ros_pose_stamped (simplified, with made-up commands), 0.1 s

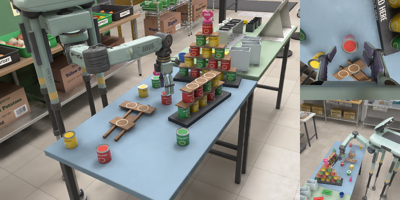R 511 320 86, 0 0 -100, 98 -19 0, 76. Base. Camera 1637 -418 769, -76 43 -48, 53 84 -8
pose: {position: {x: 0.5110, y: 0.3196, z: 0.0865}, orientation: {x: -0.770, y: -0.638, z: 0.000, w: 0.002}}
gripper: {position: 0.0763}
base: {forward: 0.0000, left: 0.0000, turn_left: 0.000}

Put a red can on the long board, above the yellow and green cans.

pose: {position: {x: 0.5110, y: 0.3196, z: 0.0795}, orientation: {x: -0.770, y: -0.638, z: 0.000, w: 0.002}}
base: {forward: -0.0001, left: 0.0000, turn_left: 0.000}
